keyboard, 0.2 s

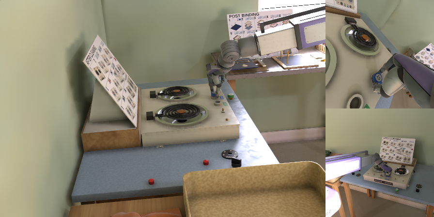R 176 577 1490, 0 100 -1, -33 1 94, 7, tips 14 27 122, 16 65 123, 7 32 72, -8 28 66, -17 31 57. Base. Camera 662, -3 39 92, 100 8 0

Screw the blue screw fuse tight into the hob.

> s1 e25 x7
